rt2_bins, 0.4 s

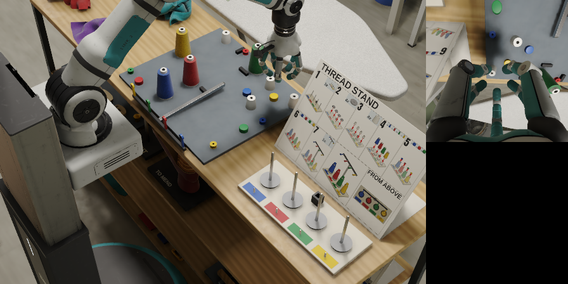R 673 -57 1007, 0 -1 -100, 79 62 -1, 44, tips 0 -30 147, 28 -9 147, 17 24 147, -18 24 147, -28 -9 147. Base. Camera -341 -1071 2259, 41 54 -74, 80 -60 0

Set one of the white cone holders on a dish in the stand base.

0 163 117 80 128 128 128 184 128 128 128 128 128 128 128 128 128 128 128 128 128 128 128 128 128 128
